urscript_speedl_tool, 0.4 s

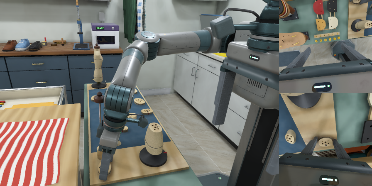R -95 483 484, -17 99 2, -9 0 -100, 68. L 198 212 289, 0 100 0, -27 0 96, 128. Base. Camera 509, 1 40 92, 100 -3 0

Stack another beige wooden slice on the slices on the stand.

speedl(in_tool([0.000, 0.001, -0.001, 0.00, 0.00, 0.00]), a=5) # right
rq_move(149) # right
speedl(in_tool([0.000, 0.000, 0.000, 0.00, 0.00, 0.00]), a=5) # left
rq_move(0) # left
set_base([0.000, 0.000, 0.000])
